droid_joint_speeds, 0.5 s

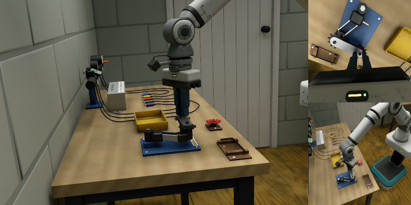R joints 0 46 79 0 55 164, 699 0 86, 1 0 -100, 28 -96 0, 14. Torso joints 489. Camera 1099 828 352, -35 -91 -25, -93 37 -7

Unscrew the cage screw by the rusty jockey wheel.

[0.00, 0.00, -0.01, 0.00, 0.01, -0.04, 1.00, 0.000]
